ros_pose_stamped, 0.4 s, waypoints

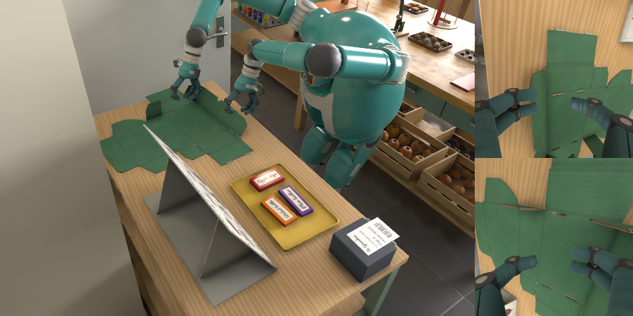R 590 -209 77, 34 12 -93, -87 -35 -36, 44, tips 0 -31 130, 12 30 131, -12 30 131. L 462 -20 90, 33 4 -94, 94 11 33, 44, tips 0 31 130, 12 -30 131, -12 -30 131. Base. Camera 1040 992 888, -38 -66 -65, -87 48 2
right_pose: {position: {x: 0.5900, y: -0.2093, z: 0.0767}, orientation: {x: -0.813, y: 0.552, z: -0.109, w: 0.147}}
right_gripper: {position: 0.0440}
right_thumb: {thumb_x: 0.0000, thumb_y: -0.0313, thumb_z: 0.1296}
right_index: {index_x: 0.0115, index_y: 0.0298, index_z: 0.1307}
right_middle: {middle_x: -0.0115, middle_y: 0.0298, middle_z: 0.1307}
left_pose: {position: {x: 0.4622, y: -0.0199, z: 0.0899}, orientation: {x: 0.653, y: 0.738, z: 0.125, w: 0.111}}
left_gripper: {position: 0.0438}
left_thumb: {thumb_x: 0.0000, thumb_y: 0.0309, thumb_z: 0.1297}
left_index: {index_x: 0.0115, index_y: -0.0300, index_z: 0.1306}
left_middle: {middle_x: -0.0115, middle_y: -0.0300, middle_z: 0.1305}
base: {forward: 0.0000, left: 0.0000, turn_left: 0.000}

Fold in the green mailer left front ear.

right_pose: {position: {x: 0.5880, y: -0.2085, z: 0.0389}, orientation: {x: -0.800, y: 0.572, z: -0.112, w: 0.145}}
right_gripper: {position: 0.0438}
right_thumb: {thumb_x: 0.0000, thumb_y: -0.0304, thumb_z: 0.1291}
right_index: {index_x: 0.0115, index_y: 0.0301, index_z: 0.1313}
right_middle: {middle_x: -0.0115, middle_y: 0.0299, middle_z: 0.1306}
left_pose: {position: {x: 0.4611, y: -0.0190, z: 0.0811}, orientation: {x: 0.644, y: 0.746, z: 0.126, w: 0.109}}
left_gripper: {position: 0.0441}
left_thumb: {thumb_x: 0.0000, thumb_y: 0.0307, thumb_z: 0.1299}
left_index: {index_x: 0.0115, index_y: -0.0305, index_z: 0.1313}
left_middle: {middle_x: -0.0115, middle_y: -0.0304, middle_z: 0.1312}
base: {forward: 0.0000, left: 0.0001, turn_left: 0.000}
